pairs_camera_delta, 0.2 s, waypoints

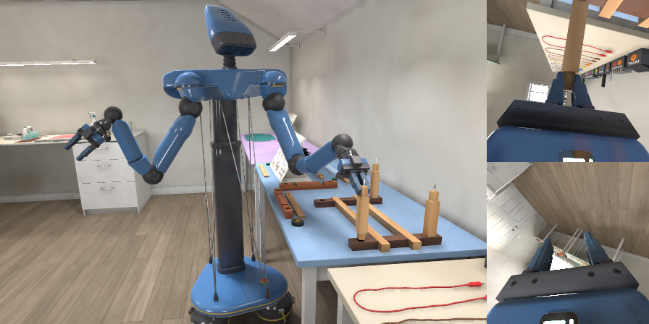R -705 -40 1292, -65 73 -20, 75 65 -8, 60. L 398 93 1038, 9 74 -67, 100 -5 8, 19. Base. Camera 1371, -3 -97 -23

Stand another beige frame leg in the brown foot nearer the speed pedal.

R: position x=+0 y=+0 z=+0 | L: position x=-1 y=+1 z=+3 grip=-19 | base forward=+0 left=+0 turn_left=+0.0
